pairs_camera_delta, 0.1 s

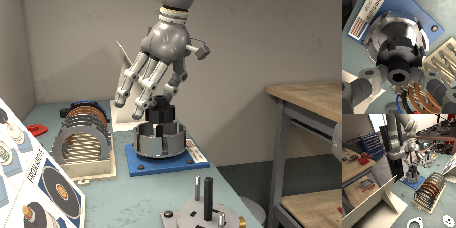R -26 -41 726, -17 88 44, -67 22 -71, 25, tips 0 -26 175, 30 95 177, 0 23 178, -30 95 177. Base. Camera 332, -2 -96 -29

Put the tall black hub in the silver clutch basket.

position x=-1 y=-4 z=+6 rotation rx=+0.3 ry=-3.5 rz=-0.6 grip=-15 thumb thumb_x=+0 thumb_y=+23 thumb_z=-9 index index_x=+0 index_y=+0 index_z=+0 middle middle_x=+0 middle_y=-36 middle_z=-17 ring ring_x=+0 ring_y=+0 ring_z=+0 | base forward=+0 left=+0 turn_left=+0.0
